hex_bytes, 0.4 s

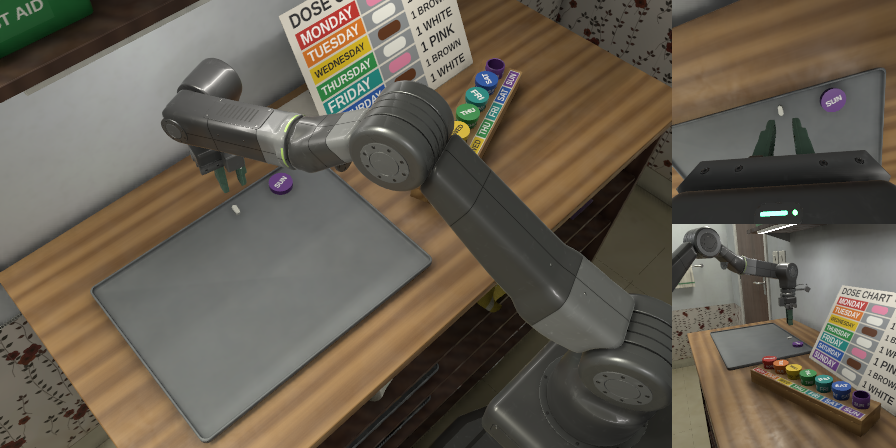R -202 926 762, 0 100 0, 86 0 50, 23. Base. Camera 1856, -1 81 58, 100 2 0

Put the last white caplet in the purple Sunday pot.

8007BB8A080B7E57D4C9A800800800
